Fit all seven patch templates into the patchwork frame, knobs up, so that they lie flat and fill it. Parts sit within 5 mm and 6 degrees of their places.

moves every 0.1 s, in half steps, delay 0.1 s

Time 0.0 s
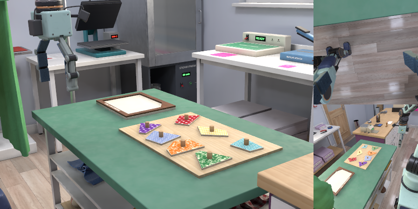C516 R439557487501600499564499423138e367443511

hold
B500499500
B500496499
B501492498
B501488497
B501485497
B502482496
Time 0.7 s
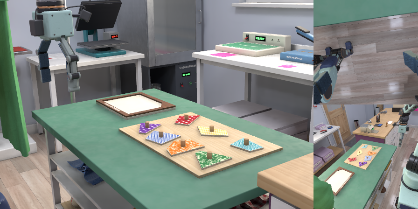C516 R441557484501600499564499423138e369443509

B502478495
B502475495
B502472494
B503470493
B503468493
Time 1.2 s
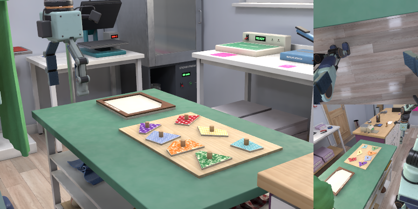C516 R450557472501600499562499422138e379443497

B503466493
B503465492
B503464492
B503463492
B503462492
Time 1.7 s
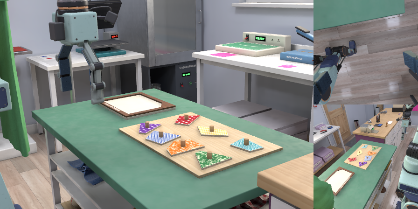C516 R461557455501600499560499420138e392443481

B503462492
B503462491
B503464492
B503465492
B503466493
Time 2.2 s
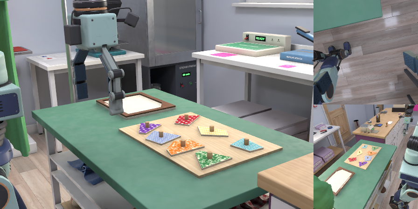C516 R473557436500600499557499418138e404444465

B503468493
B502470493
B502473494
B502476495
B502478495
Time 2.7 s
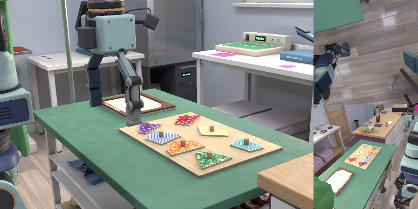C516 R482557421500600499555499417138e413444452

B502481496
B501484497
B501489497
B501493498
B500496499
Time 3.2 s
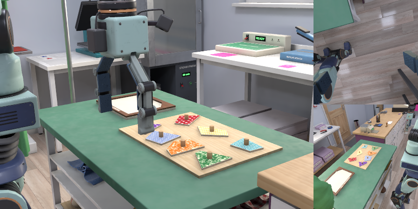C516 R487557413500600499554499416138e418444446

hold
hold
hold
hold
hold
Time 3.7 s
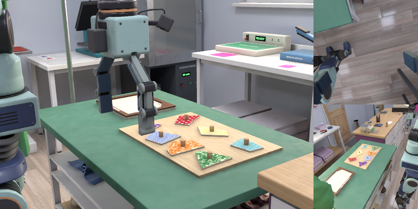C516 R487557412500600499554499416138e418443445

hold
R515506523500492500460
R534510547500484500460
R547516569500478500460
R555520580500474500460
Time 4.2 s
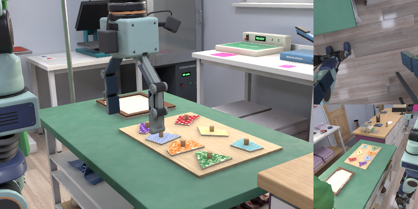C516 R493559421501600499562499422120e421444446

R562522587500472500460
R562520585500472500460
R560520586500472500460e547520494
R558522586500472500460
R558522584501474498472
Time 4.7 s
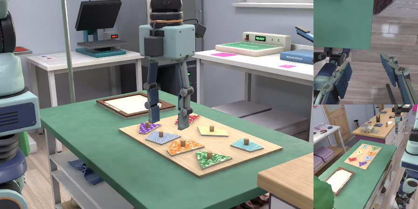C516 R508565443500600499579500439055e432448445

R562524587503472499500
R560524586501472498500
R560524586500472500500
R558524584500472500500e564540511
R562526587501470498500
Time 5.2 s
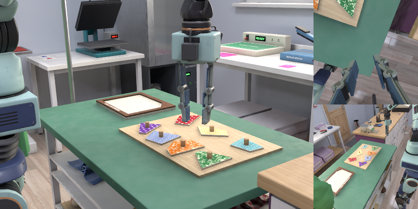C516 R526572469499600499594500465035e453458448

R560528584501472498500
R562528587501472498500
R560528586501472498500
R558528584501472498500
R557530583501472498500
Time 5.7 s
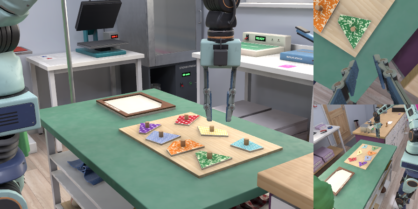C516 R542579493499600499600501491035e471472458

R558534584501472498500e558566545
R560536584501472498500
R559538582501472498500
R557542581501472498500
R556546579501472498500
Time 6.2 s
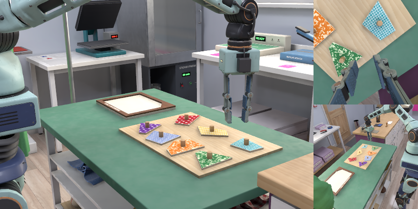C516 R558589516499600500598501518035e486493475

R548550567501474496500
R537548550501480496500
R525540531501486498500
R513532516501490498500
R505518504
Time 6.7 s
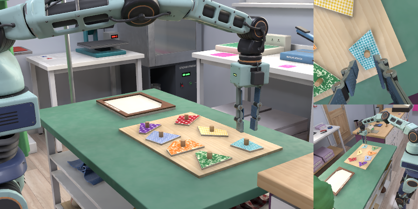C516 R566601528499600500594501535035e491511490

hold
hold
hold
R500522504
R499542508
